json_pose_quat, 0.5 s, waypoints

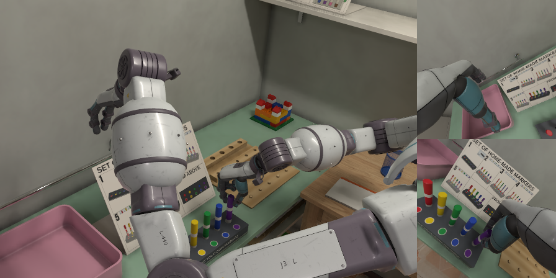R 615 -11 132, 2 0 -100, 99 12 2, 6, tips 19 38 153, 24 73 154, 9 56 79. L 752 316 465, 0 0 -100, -100 0 0, 119, tips 22 14 152, 30 -130 154, 6 -130 154. Base. Camera 22 889 1050, 52 -67 -54, -77 -64 6
{"right": {"position": [0.615, -0.011, 0.132], "rotation": [0.006, 0.663, 0.749, 0.005], "gripper": 0.006, "thumb": [0.019, 0.038, 0.153], "index": [0.024, 0.073, 0.154], "middle": [0.009, 0.056, 0.079]}, "left": {"position": [0.752, 0.316, 0.465], "rotation": [0.001, 0.707, -0.707, -0.001], "gripper": 0.119, "thumb": [0.022, 0.014, 0.152], "index": [0.030, -0.130, 0.154], "middle": [0.006, -0.130, 0.154]}, "base": [0.000, 0.000, 0.000]}

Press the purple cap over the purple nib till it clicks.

{"right": {"position": [0.615, -0.011, 0.125], "rotation": [0.005, 0.662, 0.749, 0.005], "gripper": 0.005, "thumb": [0.020, 0.037, 0.153], "index": [0.024, 0.074, 0.154], "middle": [0.009, 0.056, 0.080]}, "left": {"rotation": [0.000, 0.707, -0.707, 0.000]}, "base": [0.001, 0.000, 0.000]}
